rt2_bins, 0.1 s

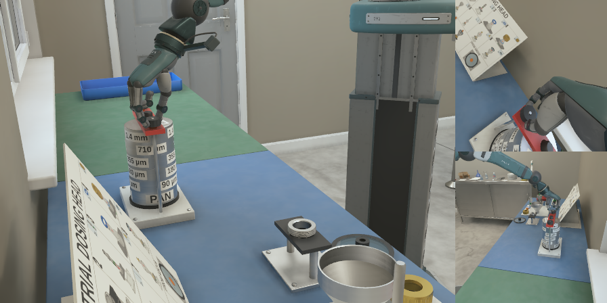R 751 -349 226, 0 0 -100, 88 -47 0, 12, tips 2 27 123, 18 63 125, 7 45 69. Base. Camera 1553 210 494, -85 -42 -33, -43 90 -4

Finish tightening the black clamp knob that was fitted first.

0 128 128 128 128 128 128 209 128 126 128 128 130 128 128 128 128 128 128 128
